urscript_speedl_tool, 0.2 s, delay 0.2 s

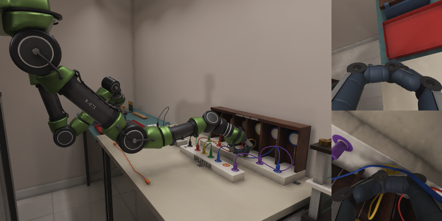R 351 379 933, 51 80 30, -82 34 46, 0, tips 0 -8 144, 12 -22 97, -12 12 143. L -339 243 1342, -48 57 67, 87 39 29, 0, tips 0 11 146, 12 21 97, -12 -25 147. Base. Camera 419, 0 19 98, 100 0 0

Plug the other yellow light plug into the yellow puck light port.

speedl(in_tool([0.000, -0.003, 0.002, 0.00, 0.00, 0.00]), a=5) # right
rq_move(254) # right
set_thumb([0.000, 0.000, 0.000]) # right
set_index([0.000, 0.000, 0.000]) # right
set_middle([0.000, 0.000, 0.000]) # right
speedl(in_tool([0.000, -0.001, 0.002, 0.00, 0.00, 0.00]), a=5) # left
rq_move(255) # left
set_thumb([0.000, 0.000, 0.000]) # left
set_index([0.000, 0.000, 0.000]) # left
set_middle([0.000, 0.000, 0.000]) # left
set_base([0.000, 0.000, 0.00])
